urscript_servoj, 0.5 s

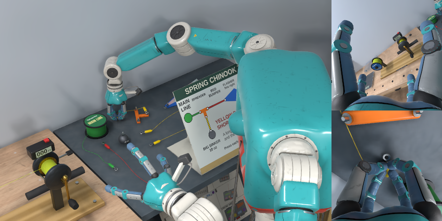R joints 70 54 -100 46 115 -61 -51, 546 -482 14, 0 3 -100, 63 78 2, 6, tips 0 -7 121, 10 0 122, 0 12 122, -10 0 122. L joints 6 56 33 130 -75 56 -102, 393 323 431, 66 -75 -7, -74 -67 5, 126, tips 0 73 123, 73 0 123, 0 -73 123, -73 0 123. Torso joints 530. Base. Camera 278 1261 1258, 4 -82 -57, -100 -3 -3
servoj([1.2225, 0.9475, -1.7482, 0.8083, 2.0094, -1.0655, -0.8982]) # right
rq_move(244) # right
set_thumb([0.000, -0.007, 0.121]) # right
set_index([0.010, 0.000, 0.122]) # right
set_middle([0.000, 0.012, 0.122]) # right
set_ring([-0.010, 0.000, 0.122]) # right
servoj([0.1046, 0.9779, 0.5721, 2.2656, -1.3028, 0.9774, -1.7862]) # left
rq_move(0) # left
set_thumb([0.000, 0.073, 0.123]) # left
set_index([0.073, 0.000, 0.123]) # left
set_middle([0.000, -0.073, 0.123]) # left
set_ring([-0.073, 0.000, 0.123]) # left
set_torso([0.530])
set_base([0.000, 0.000, 0.0000])

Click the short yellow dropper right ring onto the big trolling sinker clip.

servoj([1.2478, 0.9880, -1.7662, 0.8959, 1.9955, -1.0485, -0.6529]) # right
rq_move(255) # right
set_thumb([0.000, 0.011, 0.108]) # right
set_index([-0.019, 0.000, 0.099]) # right
set_middle([0.000, -0.019, 0.098]) # right
set_ring([0.020, 0.000, 0.098]) # right
set_base([0.000, 0.000, -0.0001])
